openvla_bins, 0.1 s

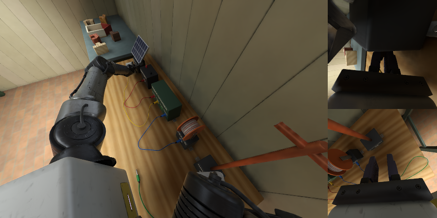R 135 213 268, 48 47 75, 2 84 -54, 23. L -275 -382 985, 0 -51 86, 23 84 50, 12. Base. Head 63 57. Camera 678, 0 -54 -84

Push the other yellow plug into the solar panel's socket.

128 128 128 128 128 128 62 128 128 128 128 128 128 0 128 128 128 128 128
